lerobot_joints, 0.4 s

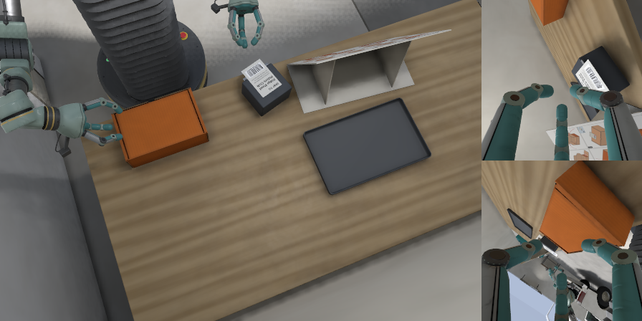R joints 49 21 -12 76 116 -122 -121, 604 -144 970, 13 76 -64, -98 -1 -21, 66, tips 0 -41 147, 35 20 147, -35 20 147. L joints 41 79 -75 136 -5 -50 112, 484 297 964, 91 -24 -35, -36 -2 -93, 29, tips 0 22 147, 19 -11 146, -20 -11 147. Torso joints 384. Base. Camera 1071 27 1956, -24 12 -96, 36 93 2
{"right_j1.pos": 48.8, "right_j2.pos": 20.6, "right_j3.pos": -11.9, "right_j4.pos": 75.9, "right_j5.pos": 116.3, "right_j6.pos": -121.5, "right_j7.pos": -120.5, "right_grip.pos": 46, "right_thumb_x.pos": 0.0, "right_thumb_y.pos": -40.9, "right_thumb_z.pos": 146.6, "right_index_x.pos": 35.5, "right_index_y.pos": 20.4, "right_index_z.pos": 146.8, "right_middle_x.pos": -35.3, "right_middle_y.pos": 20.2, "right_middle_z.pos": 146.6, "left_j1.pos": 41.5, "left_j2.pos": 78.6, "left_j3.pos": -75.1, "left_j4.pos": 135.6, "left_j5.pos": -4.6, "left_j6.pos": -50.2, "left_j7.pos": 111.5, "left_grip.pos": 20, "left_thumb_x.pos": 0.0, "left_thumb_y.pos": 22.4, "left_thumb_z.pos": 146.8, "left_index_x.pos": 19.0, "left_index_y.pos": -11.5, "left_index_z.pos": 146.2, "left_middle_x.pos": -19.6, "left_middle_y.pos": -11.0, "left_middle_z.pos": 146.8, "t1.pos": 383.9, "forward.pos": 0.0, "left.pos": 0.0, "turn_left.pos": 0.0}

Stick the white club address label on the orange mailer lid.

{"right_j1.pos": 48.8, "right_j2.pos": 20.6, "right_j3.pos": -11.9, "right_j4.pos": 75.8, "right_j5.pos": 116.2, "right_j6.pos": -121.5, "right_j7.pos": -120.6, "right_grip.pos": 47, "right_thumb_x.pos": 0.0, "right_thumb_y.pos": -40.9, "right_thumb_z.pos": 146.6, "right_index_x.pos": 35.2, "right_index_y.pos": 19.9, "right_index_z.pos": 146.1, "right_middle_x.pos": -35.4, "right_middle_y.pos": 20.2, "right_middle_z.pos": 146.6, "left_j1.pos": 26.4, "left_j2.pos": 71.0, "left_j3.pos": -74.2, "left_j4.pos": 123.4, "left_j5.pos": -38.6, "left_j6.pos": -51.9, "left_j7.pos": 128.4, "left_grip.pos": 21, "left_thumb_x.pos": 0.0, "left_thumb_y.pos": 21.6, "left_thumb_z.pos": 146.2, "left_index_x.pos": 19.3, "left_index_y.pos": -11.7, "left_index_z.pos": 146.4, "left_middle_x.pos": -20.0, "left_middle_y.pos": -11.1, "left_middle_z.pos": 146.9, "t1.pos": 383.9, "forward.pos": -0.2, "left.pos": -0.1, "turn_left.pos": 0.0}
